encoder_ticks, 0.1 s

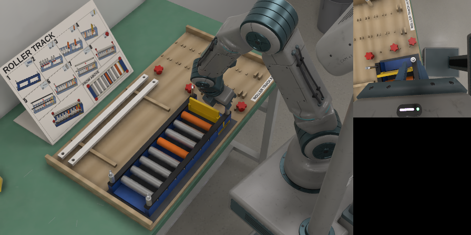R joints -50 21 -38 136 -23 33 118, 394 1 944, 4 -42 -90, -100 -9 0, 26. Torso joints 538. Base. Camera -303 790 2088, 50 -42 -76, -68 -73 -4
1475,2288,1612,3596,1791,2423,3388,26,538,0,0,2048

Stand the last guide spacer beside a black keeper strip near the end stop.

1557,2261,1621,3551,1832,2448,3291,26,538,0,0,2048
